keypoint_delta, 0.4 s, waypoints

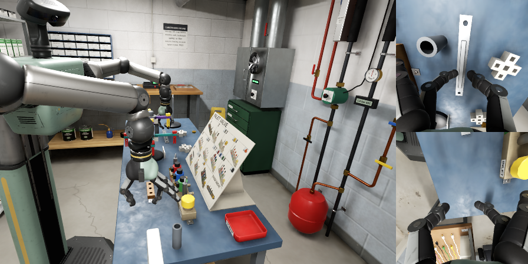R -146 444 578, 1 100 0, 98 -1 19, 49, tips 0 -34 144, 23 103 129, 0 32 146, -23 103 129. L -196 498 1427, 0 100 0, 97 0 23, 16, tips 0 19 145, 23 -103 129, 0 -15 146, -23 -100 132. Base. Camera 564, 2 35 94, 100 -5 0

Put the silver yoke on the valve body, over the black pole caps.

R500500500496500499505500501t500500500i500500500m500500500r500499500 L502530490496501498504501501t500499501i500499500m500500501r500497497 B500500500
